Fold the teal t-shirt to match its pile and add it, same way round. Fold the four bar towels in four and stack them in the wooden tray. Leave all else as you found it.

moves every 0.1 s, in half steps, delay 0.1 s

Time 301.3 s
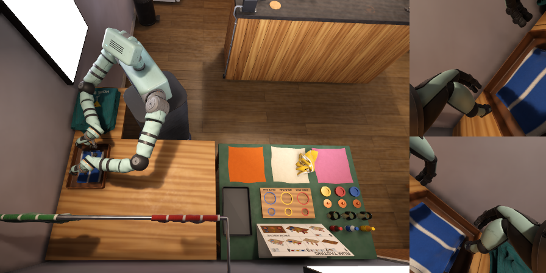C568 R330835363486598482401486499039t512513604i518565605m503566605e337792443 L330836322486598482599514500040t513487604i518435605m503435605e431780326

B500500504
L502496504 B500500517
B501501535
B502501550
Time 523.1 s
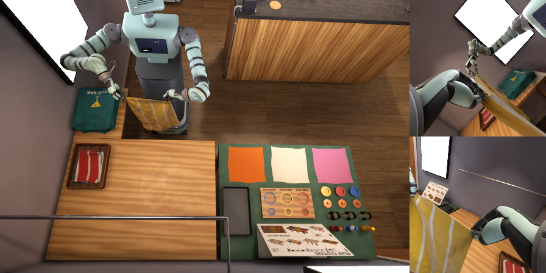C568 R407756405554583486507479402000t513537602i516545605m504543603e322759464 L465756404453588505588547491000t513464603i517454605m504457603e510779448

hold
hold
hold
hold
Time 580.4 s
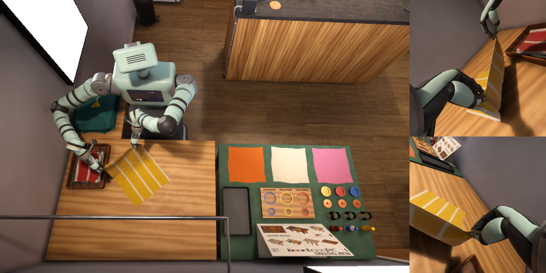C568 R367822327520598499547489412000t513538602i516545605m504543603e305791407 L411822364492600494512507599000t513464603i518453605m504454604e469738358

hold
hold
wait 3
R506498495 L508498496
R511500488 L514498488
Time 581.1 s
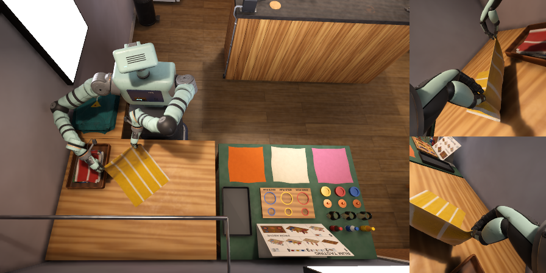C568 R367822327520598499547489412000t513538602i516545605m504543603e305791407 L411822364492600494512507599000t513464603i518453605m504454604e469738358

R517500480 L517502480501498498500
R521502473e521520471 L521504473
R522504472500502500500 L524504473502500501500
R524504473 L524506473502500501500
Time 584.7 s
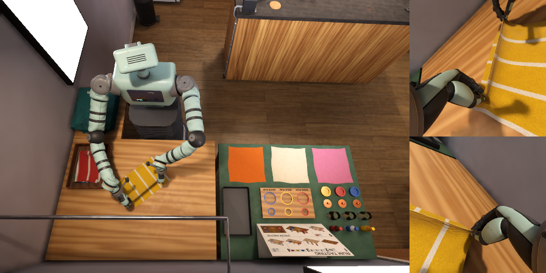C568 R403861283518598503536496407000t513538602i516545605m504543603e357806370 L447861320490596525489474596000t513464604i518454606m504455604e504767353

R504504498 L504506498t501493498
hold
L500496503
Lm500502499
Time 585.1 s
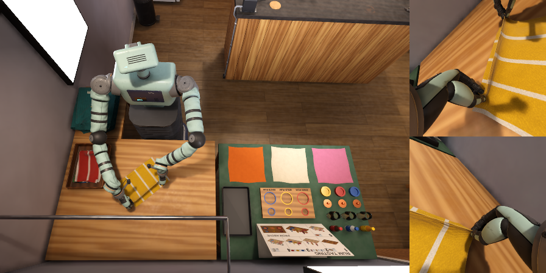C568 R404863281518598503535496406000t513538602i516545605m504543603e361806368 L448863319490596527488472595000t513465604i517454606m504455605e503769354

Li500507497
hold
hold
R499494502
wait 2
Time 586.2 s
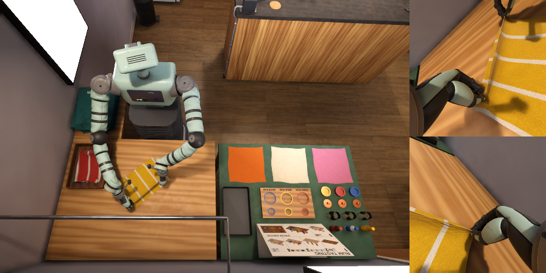C568 R404864280517599501533496406000t513538602i516545605m504543603e361806368 L448864318490596526487472595000t513464604i518453606m504455604e504769354

R507506497494504505500 L506508495500498500500
R506504499495504504500 L504506498t501491497i499509497
Lt501493497i499507497
L502498501
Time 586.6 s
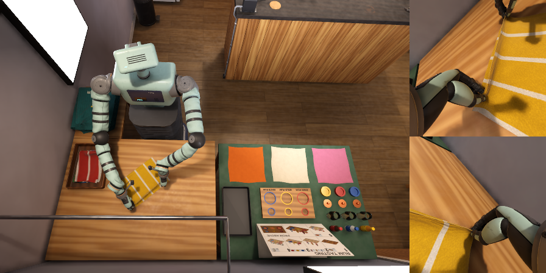C568 R406866279514599497530493405000t513538602i516545605m504543603e364806368 L449866317489596527486472595000t513464604i519453606m504455604e503771354

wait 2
Rt502512495 Li499507498
R502496501t501507497i501492497m500501500 L502496501t500496499i499505499m500501500
Rt500498500i501499499m500504501 Lt500502500i499500499m500497500
R502496501t500492502i501504500m500506502 L503496500t500505501i500498500m500496501
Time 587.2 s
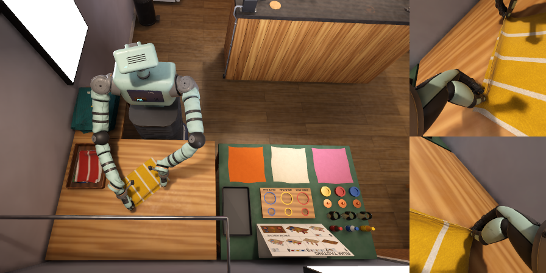C568 R406866279514599497530493405000t513538602i517546605m504544603e364806368 L449866317489596527486472595000t513465604i518454606m504455604e504771354

R502496501497502500500t499488502i500507500m500508502 L503498500497500500500t500510501i500494500m500492501
R503494500t500490502i500506501m500505501 L503498500t500506501i500497500m500497501
R503496500t500492501i500507501m500506501 L503496500t500508500i500493500m500494500
Rt500497500i500503500m500503500 L503496500t500501500i500498500m500499500
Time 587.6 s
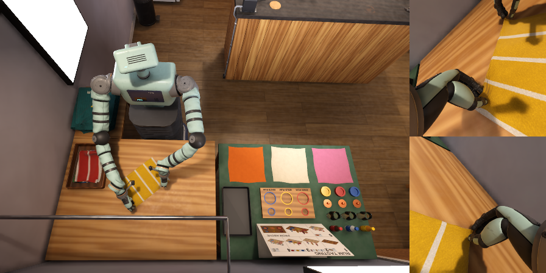C568 R406866278513599496529492405013t513526605i518552605m504552605e365806368 L450866316489596525486473595011t513473605i518449605m504449605e504771354

R503496502499502502500t500495500i500505500m500506500 L503496500t500506500i500494500m500494500
R504494501t500499500i500501500m500501500 L503496500498500499500t500501500i500499500m500498500
Rt500495500i500504500m500504500 Lt500506500i500494500m500494500
R500496503 Li500496500
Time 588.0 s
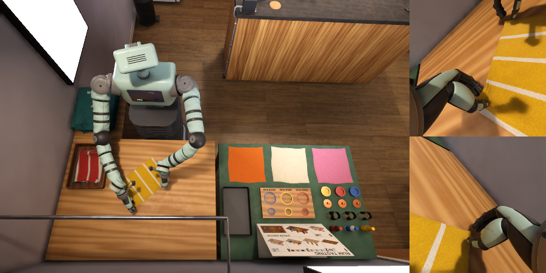C568 R407866278513599495528492404021t513522605i518556605m504557605e366806368 L451866315489596525486474595020t513477605i518445605m503444605e504771354

Rt500497500
hold
L502498501
hold
hold
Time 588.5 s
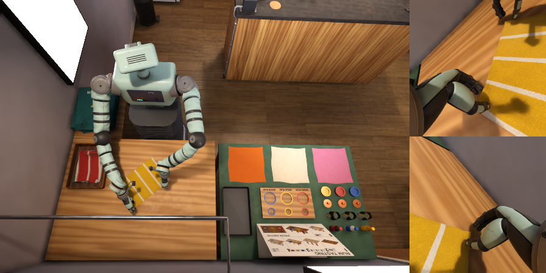C568 R407866278513599495528492404027t512519605i518559605m504559605e366805368 L451866315490596525486474595028t513481605i518441605m503440605e504771354

R507496497497502500500 L505496496497500500500
R513496489 L513496489
R517496483497502500500 L517496483496502499500
R520494482494502501500m500501500 L518496481494502498500
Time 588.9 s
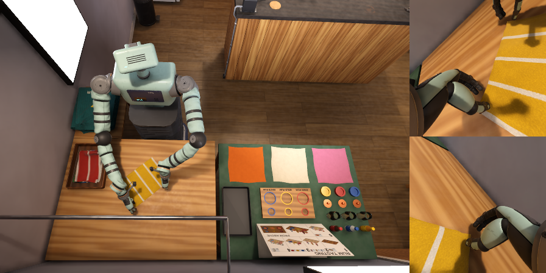C568 R408866276512599494527491404027t512519605i518559605m504559605e372803365 L452866313490597523486475596028t513481605i518441605m503440605e506771354

R516492487 L515494486493504500500
R509488494496504502500t500499500i500501500 L510490493491504499500t500501500i500499500m500499500
R503476500498506503500 L504478498490506497500
R500466503498506503500t500498500i500502500m500501500 L499466502488508499500i500499500m500499500
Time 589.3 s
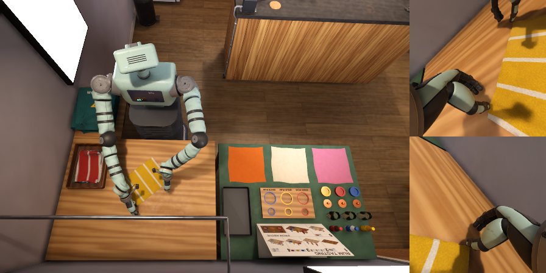C568 R411865272511599491526488404028t512519605i518559605m504560605e377800364 L455865310491598519488480597028t513481605i518440605m503440605e507771355

R500464507499506502500 L498464503491508499500t500501500i500499500m500499500
R499466509500506503500t500498500i500502500m500502500 L497468505494508498500t500502500i500498500m500498500
R495468511500508503500 L493472507494508498500
R496470517500508503500t500498500i500502500m500502500 L490472507494510498500t500502500
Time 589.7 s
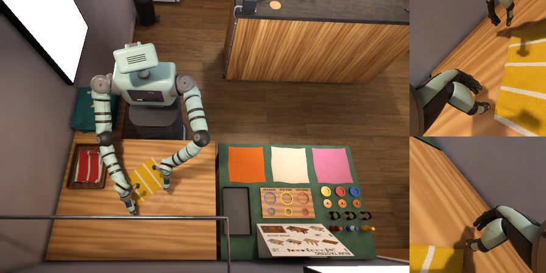C568 R411859272509599490522488403031t512517605i518561605m504561605e372801364 L455859310493599513494487599031t512482605i518439605m503439605e510767355

R493474520500506503500i500501500 L485474511495510497500i500499500m500499500e492480497
R492474521500506503500i500501500 L482474514495508497500t500502500i500498500m500499500
R491478520500506503500 L482478514495506497500i500499500
R494484518502504501500 L486486512497504498500
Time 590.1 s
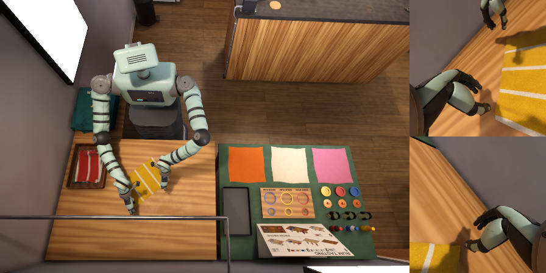C568 R410853276506599490516489402035t512516605i518563605m504563605e365804367 L452854312496600509501491600035t512484605i518437606m503437605e510763355

R497492510 L493492507
hold
hold
R500496503
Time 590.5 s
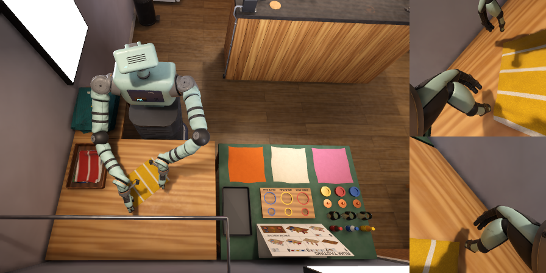C568 R409852278505599490514490402035t512516605i518563605m504563605e363805368 L450852313497600507502493600036t512485605i518437606m503437605e509762354

hold
R494494513499502502500t501499500i500501500m500501500 L498494499500504500500i500499500m500499500
R486494530499506502500 L496492495497508500500
R475494549502508501500t500498500i500502500m500502500 L494492491496514499500t501502500i500498500m500498500
R465492566502512501500 L490492486493520500500
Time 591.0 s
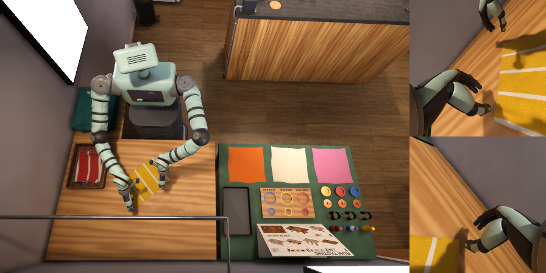C568 R408851280504599490512489401036t513515605i518564605m504564605e361807369 L450851312497600507505493600037t512485605i518436606m503436605e509761354

R463492577502514501500t500498500i500502500m500502500 L487490484493522500500t500502500i500498500m500498500
R464492578503514502500t500498500e456532545 L487492484493522500500
R471494572503514502500t500498500i500502500m500502500e465526542 L489494485493524500500t500502500i500498500m500498500
R475496566503514502500t500498500e478526538 L488494486493524500500
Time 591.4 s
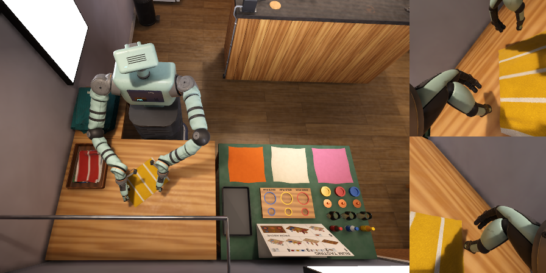C568 R400850296502600490503490401040t513513605i518566605m504566605e350815380 L448850308498600502521498598041t513487605i518434606m503434606e509762354

R483498559503516502500t500498500i500502500m500502500e490526535 L486496488493522500500t500502500i500498500
R492500553503518502500e504526530 L487498491494522501500m500499500
R499500550503522502500e516526526 L487498494497520500500
R501500547504526501500 L486498495498518499500
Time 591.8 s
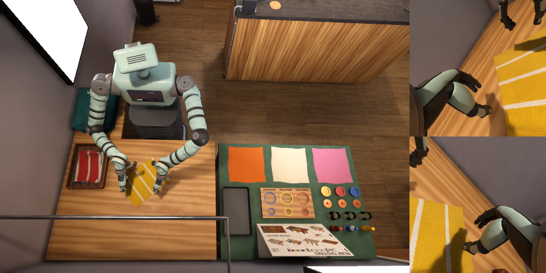C568 R396850310500600492489492401044t512511605i518568605m504568605e347823390 L444850305499600498540503592044t513489605i518432606m503432606e508762354

R503502544504530498500 L485500497500518500500
R503504541503530500500 L483502496500518500500
R504506540503530500500 L483506496501518498500
R507506539503530500500 L482508497501518498500
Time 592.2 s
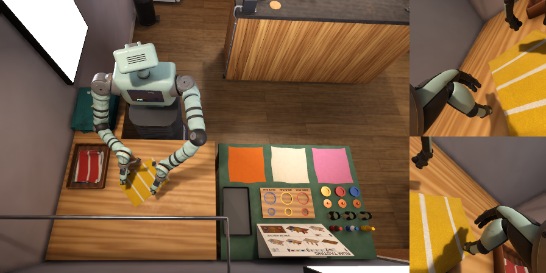C568 R396851318499600494470494405045t512511605i518568605m504568605e353828395 L441851303499600498551503586045t513489605i518432606m503432606e505762353

R508510537503530500500e539518521 L481506496500518500500
R510512534503530500500e531512512 L480508498500518500500
R512512531503530500500e536510511 L481512499503516500500
R513514526503530500500 L480512498501516498500
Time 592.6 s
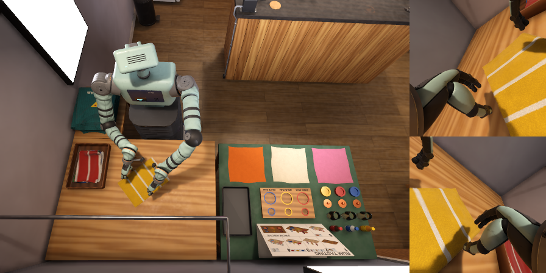C568 R398853326499600496449496414045t512511605i518568605m504568605e361833400 L437853302499600499563502578045t513489605i518432606m503432606e498761352

R517514522503528500500 L478512499500518500500
R522516521503528500500 L477514501500518500500
R522516518503526500500 L480514501500516500500
R517510510501520498500 L484510501500512500500
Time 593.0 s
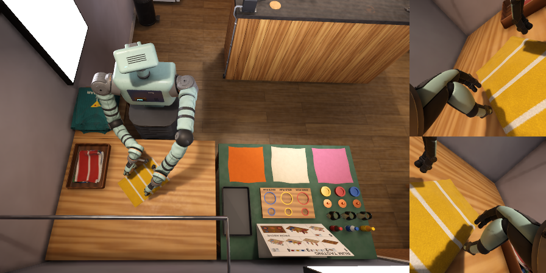C568 R402857331499600499431499428045t512511605i518568605m504568605e373835405 L432857302499600500573501569045t513489605i518432606m503432606e485760352

R513506506500512500500 L490504503
L497500505500502497500
hold
R500496500500500500500 L500496503500500500500
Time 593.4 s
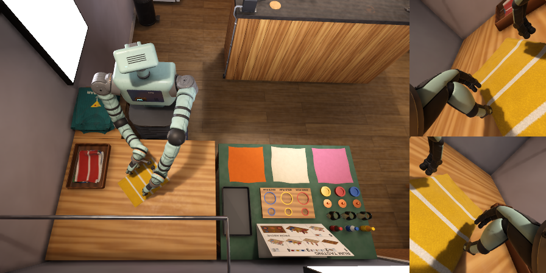C568 R404859332499600499424499435045t512511605i518568605m504568605e379835406 L430859302500600500576500564045t513489605i518432606m503432606e477760353

hold
hold
R500496503
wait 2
L499498504
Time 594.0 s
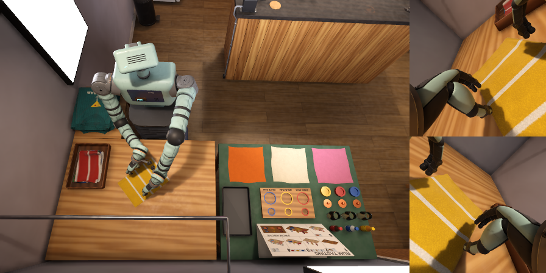C568 R404859332499600499424499435045t512511605i518568605m504568605e379835406 L430859302500600500576500564045t513489605i518432606m503432606e477759353

hold
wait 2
R499504502 L502502504
R499510502 L502508504
R499516502 L499514504
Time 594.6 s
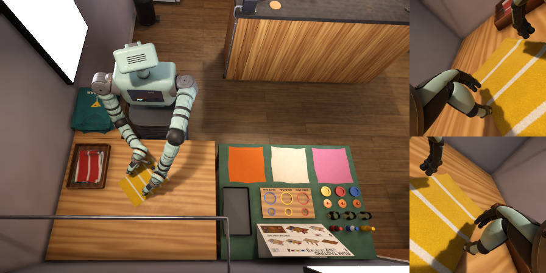C568 R404860332499600499424499435045t512511605i518568605m504568605e378835406 L430860302500600500576500564045t513489605i518432606m503432606e477760353

R499522502501500498500 L499520504
R498524503e485500494 L502522504
R499522502e485500494 L502522504
R499522502e489498495 L499522504
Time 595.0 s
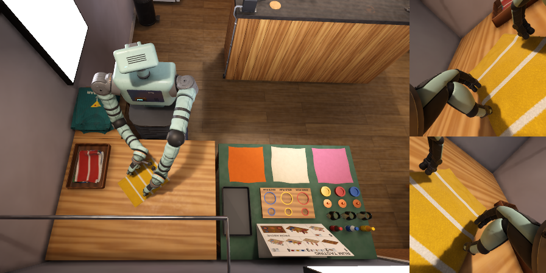C568 R404866332500600500424500435045t512511605i518568605m504568605e376836406 L430865302500600500576500564045t513489605i518432606m503432606e477764353

R500522503e491498496 L499520504e506530502
R500518503 L500516503e510526503
R500512503 L502512504e500518503
R499504502 L500504503e496510502
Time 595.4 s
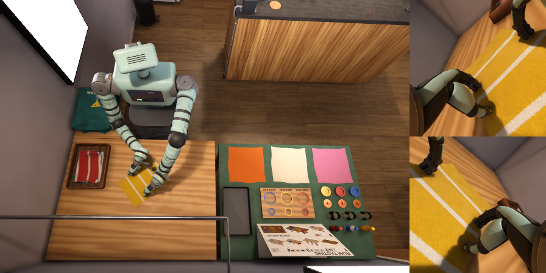C568 R404870332500600500424500435045t512511605i518568605m504568605e374836405 L430870302500600500576500565045t513489605i518432606m503432606e478770354

L500500503e497506500
Le497502500
hold
hold
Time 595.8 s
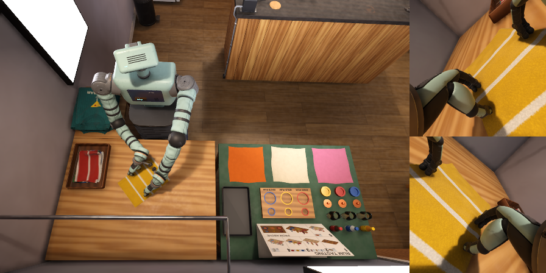C568 R404870332500600500424500435045t512511604i518568605m504568605e374836405 L430870302500600500576500565045t513489605i518432606m503432605e478771354

Rt500502500i500498500m500498500 Lt500498500i500502500m500502500
Rt501506500i500496500 Lt500493499i500504499
Rt501513499i500492500m500496500 Lt501487498i499508499m500504499
Rt501518497i499489498m500495499 Lt501483497i499510499m500506499
Rt501516497i499489498m500494499 Li500509499m500507499
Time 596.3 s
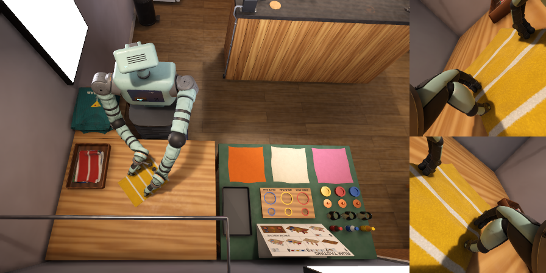C568 R404870332500600500424500435034t513517604i518564605m504565605e374836405 L430870302500600500576500564032t513480604i518438605m503435605e478771354

Rm500494500 Lm500506500
Rt500502500i500497500 Lt500499500
Rt500498501m500498501 Lt500502501i500500501
Rt499495502i501502501m500501501 Lt499506502i500497501m500500501
Rt499491502i501504501m500502501 Lt499509502i500495501m500498501
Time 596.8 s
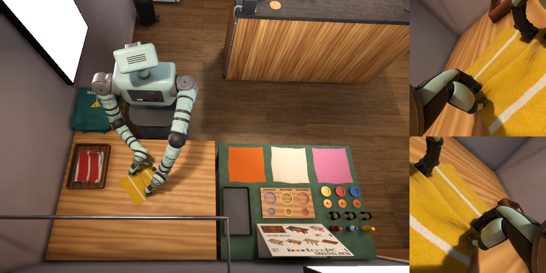C568 R404871332500600500424500435018t514527603i517556604m504559604e374836405 L430870302500600500576500564018t513473603i518444605m503441604e478771354

Rt499491501i500505501 Lt499509502i500495501
Rt499491501i500505501m500502501 Lm500497501
Rt500492501i500505501m500502501 Lt500504500i500498500
Rt500493501m499503501 Lt500503500i500498500
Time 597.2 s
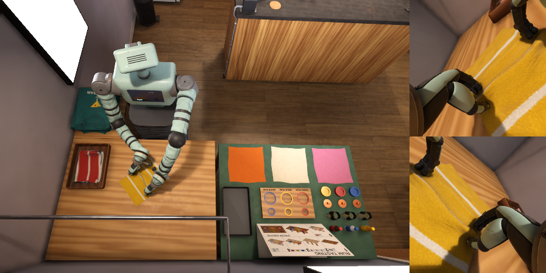C568 R404870332500600500424500435026t513520604i518559605m504560605e374836405 L430870302500600500576500565029t512481605i518440605m503440605e478771354

Ri500504501 Lm500498500
Rt500503500i500499500m500500501 Lt501496500i500502500m500501500
Rt501511498i500495499m500497499 Lt501489498i500507499m500503499
Rt501517496i500491498m500495499 Lt501484496i500510498m500505499
Rt501516496i500490498m500495499 Lt501485496i500509498m500505499
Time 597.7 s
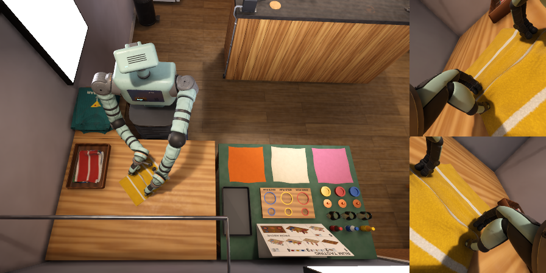C568 R404870332500600500424500435028t513519604i518559605m503560605e374836405 L430870302500600500576500564026t513479604i518441605m503440605e478771354

Rt501511497m500496499 Lt501489497i500507498m500505499
Ri500494499m500496500 Lt500494499
Rt500505499 Lt500496499i500504499m500503499
Rt500504499i500495499m500497500 Lt500496499i499504499m500503500
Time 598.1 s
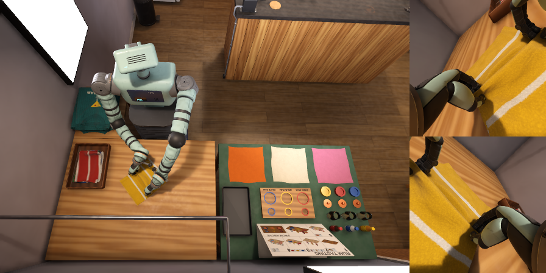C568 R404871332500600500424500435005t514535601i518551603m503554604e374836405 L430870302500600500576500564004t514465601i518450603m503446603e478771354

Rt500504499m500497500 Lt500496499i499504499m500503500
Rt500504499i500495499m500496500 Lt500495499i500505499
Rt500504499 Lm500503500
Rt500505499i499494499 Lt501494498i500506499
Ri499494498m500497499 Lm500504499
Rt500506498i500493498 Lt500493497i499507498
Rm500497499 Lt500492497
hold
Rt500507498 Lm501503499
Li500507497
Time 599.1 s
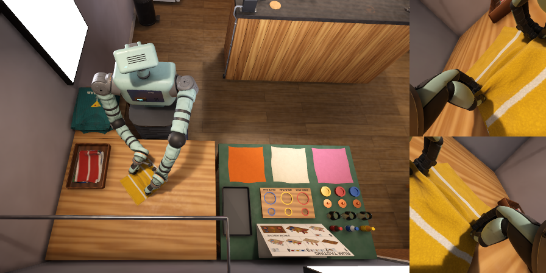C568 R404871332500600500424500435000t514537602i518549604m503549604e374836405 L430870302500600500576500564002t514465602i517451604m504450604e478771354

hold
Ri499492497m500497499
Rt500507497
Rm501496499
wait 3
L502498501
hold
hold
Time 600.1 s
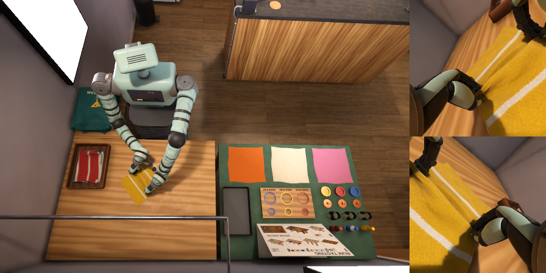C568 R404871332500600500424500435000t514537602i518549604m504549604e374836405 L430870302500600500576500564002t514465602i517451604m504450604e477771354

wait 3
R500492503 L500490503
R500480503 L500478503
R499464502 L502464501m500504499
R500452503 L500454503
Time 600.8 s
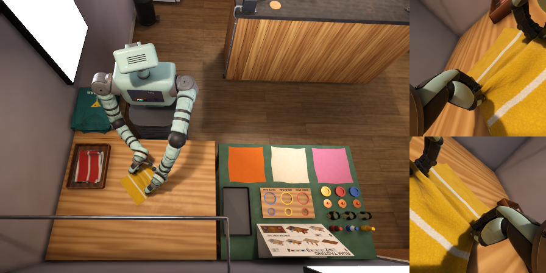C568 R404869332500600500424500435000t514537602i517549604m504548604e374836405 L430868302500600500576500564001t514465602i517451604m504450604e478769353

R500450503t500508497i500492497 L499450504
R500450503e515494493 L502450504500498500500
R502448501498500499500e506492487 L503450502498498499500
R502446497495498497500e502492484 L504448501497498498500
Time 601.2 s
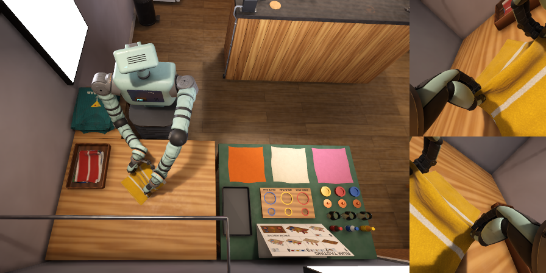C568 R404859332500600500424500435000t514537602i518549604m504549604e378835406 L430858302500600500576500565001t514465602i517451604m504451604e480760353

R503446495495498497500e501492481 L507446500495498497500
R505446496497498498500e503492478 L510446500495496497500
R508452496495496497500e503492478 L513452502496496495500
R510460497495496497500e501492481 L515458503496498495500
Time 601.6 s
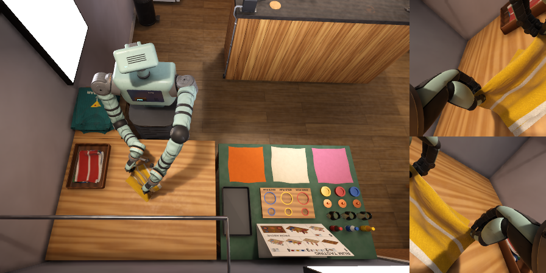C568 R405847331503600497425500434000t514537602i518549604m504549604e379834402 L431847301502600496575501567001t514465602i517451604m504451604e483750353

R513468499497496498500e502492484 L518466503497496498500i500508498
R516474502497496498500e503492485 L522476503497496498500
R522478503497496498500e503492485 L528480505498496496500t501491497
R528480502498496496500e504490483 L533480506500494497500i499508497
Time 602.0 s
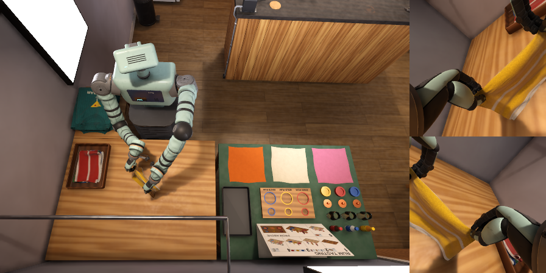C568 R408840330506600494427500431000t514537602i518549604m504549604e380832398 L436840301506600493573500569001t514465602i518452605m504451604e489742354

R533482502498494496500e507490480 L539482508498494499500m500504499
R538482502497494498500e509488480 L543484508497496498500t500490497
R542484503497496498500e512488479 L547486509498496496500t501490496
R545484502498496496500e512486479 L550484509498494496500t501489496i500509497
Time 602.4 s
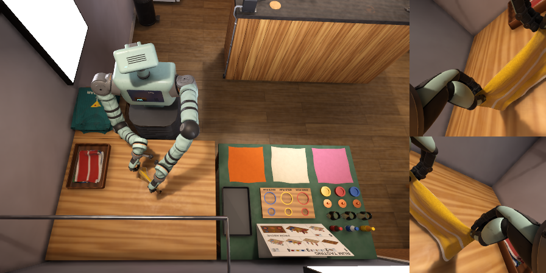C568 R415837330508599492430500429000t514537602i518549604m504549604e381831396 L444837302507599492570500571001t514465603i517452605m504451605e496740355

R545486502498494496500e513484478 L552486510498494496500m500505498
R548486505498494496500e513482478 L554488511498496496500
R548488505497494498500e515482476 L554490511498496499500
R548488505497494498500e513480475 L554490511498494499500
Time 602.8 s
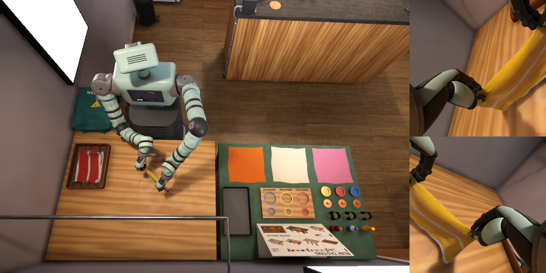C568 R425834331511599491432501426000t514537602i518549604m504549604e385827392 L456834303510599491567500574001t514465603i518452605m504451605e507738357

R547488504498496496500e510478473 L552490513498494496500i499510496
R545490502498496496500e509476470 L551490511498496496500
R544492504498494496500e509476470 L549492510498496496500
R543492506e508474471 L546492511498496496500
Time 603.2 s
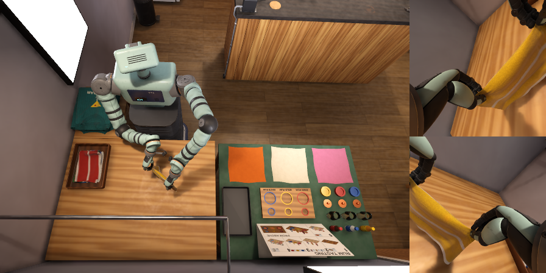C568 R436832331512599490435500424000t514537602i518549604m504549604e388823386 L468832305512599489565500576001t514465603i518452605m504451605e517737361

R541490505498496496500e508472471 L544492511500496497500
R540490506e509472470 L544494511498496499500
R539492508500496497500e511470471 L544494511
R541492507e512468472 L545492512500498497500
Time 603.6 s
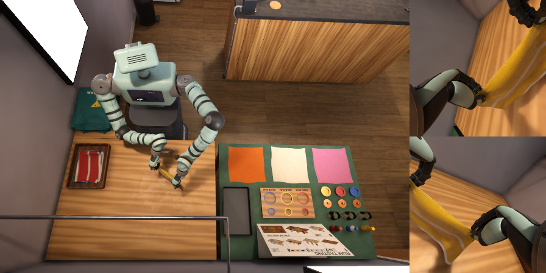C568 R446831332515598489437500422000t514537602i518549604m504549604e391818381 L478831307514598488562501578001t514465603i518452605m504451605e525736365

R540492509498498496500e514464473 L544492514500496497500
R539492511498498496500e514466473 L542494513500496497500
R541492512500496497500e519466479 L542494513500498497500e535506523
R541492512498496499500e525472486 L543494516500498497500e542512527
